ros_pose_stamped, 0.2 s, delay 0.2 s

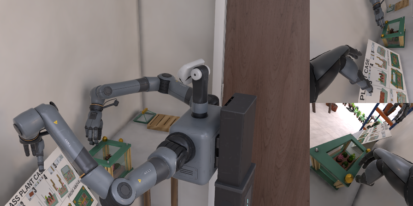R 540 60 172, 0 -1 -100, -24 97 -1, 33, tips 16 24 123, 26 73 125, 6 73 125, -13 40 67. L 450 501 333, 1 -1 -100, -76 64 -1, 96, tips 17 13 122, 29 -106 123, 6 -107 125, -18 -107 121. Camera -450 1290 1015, 44 -81 -39, -88 -47 -3
right_pose: {position: {x: 0.5404, y: 0.0603, z: 0.1724}, orientation: {x: 0.121, y: -0.993, z: 0.003, w: 0.002}}
right_gripper: {position: 0.0328}
right_thumb: {thumb_x: 0.0157, thumb_y: 0.0237, thumb_z: 0.1231}
right_index: {index_x: 0.0259, index_y: 0.0729, index_z: 0.1248}
right_middle: {middle_x: 0.0056, middle_y: 0.0731, middle_z: 0.1246}
right_ring: {ring_x: -0.0131, ring_y: 0.0400, ring_z: 0.0668}
left_pose: {position: {x: 0.4502, y: 0.5009, z: 0.3328}, orientation: {x: -0.422, y: 0.907, z: -0.004, w: 0.001}}
left_gripper: {position: 0.0960}
left_thumb: {thumb_x: 0.0169, thumb_y: 0.0127, thumb_z: 0.1220}
left_index: {index_x: 0.0291, index_y: -0.1060, index_z: 0.1235}
left_middle: {middle_x: 0.0056, middle_y: -0.1069, middle_z: 0.1246}
left_ring: {ring_x: -0.0180, ring_y: -0.1070, ring_z: 0.1210}

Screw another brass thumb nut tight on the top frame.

right_pose: {position: {x: 0.5304, y: 0.0274, z: 0.1735}, orientation: {x: 0.120, y: -0.993, z: 0.003, w: 0.000}}
right_gripper: {position: 0.0356}
right_thumb: {thumb_x: 0.0162, thumb_y: 0.0215, thumb_z: 0.1233}
right_index: {index_x: 0.0261, index_y: 0.0730, index_z: 0.1248}
right_middle: {middle_x: 0.0056, middle_y: 0.0728, middle_z: 0.1246}
right_ring: {ring_x: -0.0133, ring_y: 0.0403, ring_z: 0.0664}
left_pose: {position: {x: 0.4500, y: 0.4994, z: 0.3334}, orientation: {x: -0.421, y: 0.907, z: -0.004, w: 0.002}}
